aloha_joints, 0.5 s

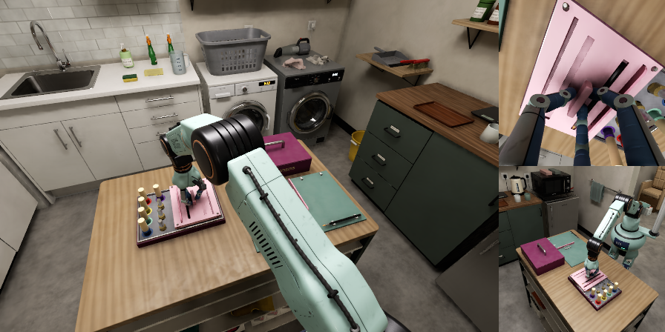R joints -2 53 66 -2 56 -72, 633 13 63, -1 -3 -100, 26 97 -3, 21, tips 0 -19 148, 16 10 147, -16 10 147. Torso joints 313. Base. Head -34 41. Camera 39 163 724, 62 -42 -66, -57 -82 0
[-0.031, 0.929, 1.156, -0.034, 0.979, -1.260, 0.15, 0.000, -0.019, 0.148, 0.016, 0.010, 0.147, -0.016, 0.010, 0.147, 0.313, 0.000, 0.000, 0.000, -0.601, 0.721]

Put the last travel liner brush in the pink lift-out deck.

[-0.031, 0.927, 1.156, -0.034, 0.981, -1.260, 0.29, 0.000, -0.029, 0.147, 0.025, 0.014, 0.147, -0.025, 0.014, 0.147, 0.313, 0.000, 0.000, 0.000, -0.601, 0.722]
